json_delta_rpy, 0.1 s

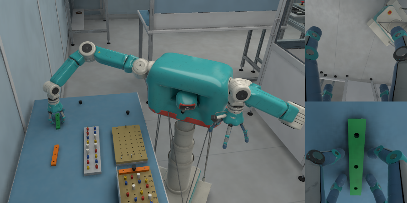R 331 -675 15, -1 0 -100, 7 100 -1, 52, tips 0 -33 123, 32 0 123, 0 32 123, -32 0 123. L 394 273 303, 0 0 -100, 0 -100 0, 126, tips 0 73 123, 73 0 123, 0 -73 123, -73 0 123. Base. Camera 1323 306 1045, -77 -30 -56, -39 92 4

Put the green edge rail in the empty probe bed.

{"right": {"grip": 0.36, "thumb": {"thumb_x": 0.0, "thumb_y": 4.8, "thumb_z": -0.2}, "index": {"index_x": -4.3, "index_y": 0.0, "index_z": -0.1}, "middle": {"middle_x": 0.0, "middle_y": -4.3, "middle_z": -0.1}, "ring": {"ring_x": 4.3, "ring_y": 0.0, "ring_z": -0.1}}}
